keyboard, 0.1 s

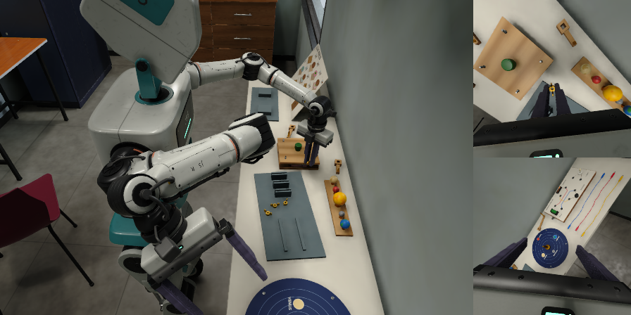R -17 583 283, 54 82 -19, -82 45 -36, 128. L 287 896 981, 0 100 0, 73 0 -68, 15. Base. Camera 986, 0 67 75, 100 1 0

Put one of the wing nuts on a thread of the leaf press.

L> d5 r3 w24 q11 x14
